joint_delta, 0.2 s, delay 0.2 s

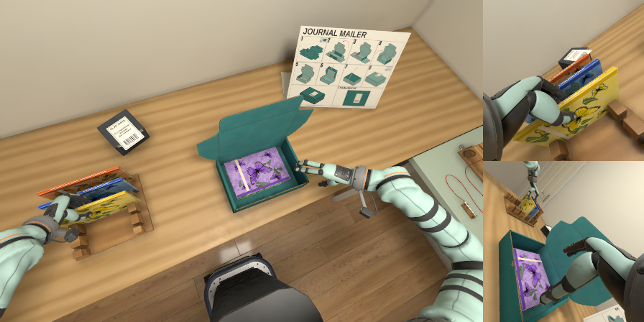R joints 2 69 7 126 103 -50 -5, 429 -274 191, 31 30 -90, 64 64 43, 81, tips 12 -10 103, 18 88 105, 4 89 105. L joints 56 79 -54 95 89 -50 54, 573 342 139, 1 -26 -97, -100 -4 0, 17, tips 13 -23 105, 18 -52 106, 4 -53 106. Torso joints 245. Base. Camera 344 30 774, 31 -21 -93, -37 -93 9

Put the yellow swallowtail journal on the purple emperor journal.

Rt500501501i500500499m500500500 L498498499499496503500484t500491500i500507500m500506500 B500500500
